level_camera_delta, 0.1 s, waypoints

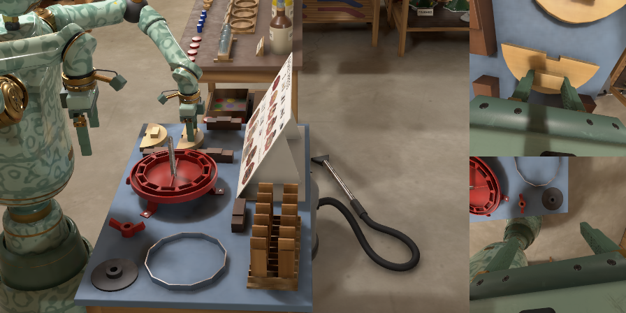R -347 733 1269, 0 100 0, 4 0 -100, 110. L -183 1085 1867, 0 100 0, 13 0 99, 47. Base. Camera 1915, -2 53 85, 100 4 0

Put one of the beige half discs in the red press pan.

R500499501500500500500 L500502500500500500490 B500500500
